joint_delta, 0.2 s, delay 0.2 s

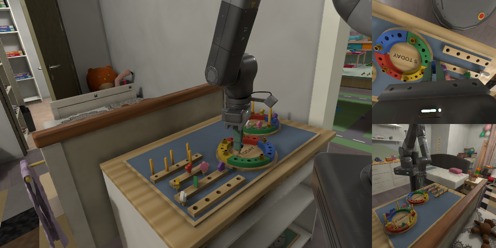R joints -56 52 106 0 22 -25, 333 294 105, 0 0 -100, -99 16 0, 8. Torso joints 421. Base. Camera -276 232 439, 87 32 -39, 31 -95 -9

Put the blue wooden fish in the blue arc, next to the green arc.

R551502501502498269492 B500500500
